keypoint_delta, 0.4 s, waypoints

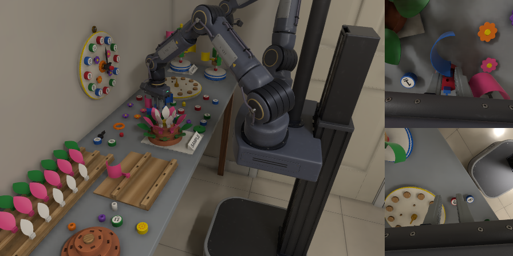R 171 477 1453, 0 100 0, 65 0 -76, 25. L -128 646 1180, 0 100 0, -81 0 58, 20. Base. Camera 680, 2 53 85, 100 -4 0

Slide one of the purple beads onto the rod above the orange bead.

R490517456470495512505504520 L497402478502500502499500498 B500500500
